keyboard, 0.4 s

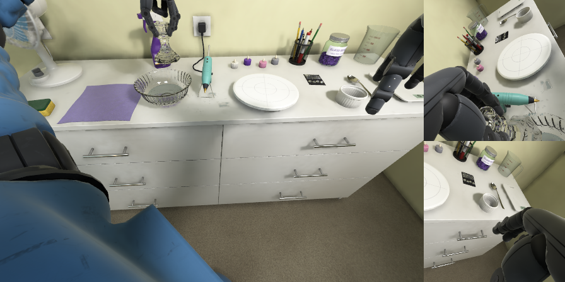R 281 158 257, 0 100 0, 67 0 74, 96, tips 17 -13 122, 29 106 124, 6 107 125, -18 107 121. L -140 161 578, 0 100 1, -91 0 -42, 24, tips 17 -24 123, 25 -61 124, 6 -69 124, -14 -43 57. Camera 398, 0 74 67, 100 0 0

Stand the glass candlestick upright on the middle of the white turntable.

R> d1 f36 L> x15
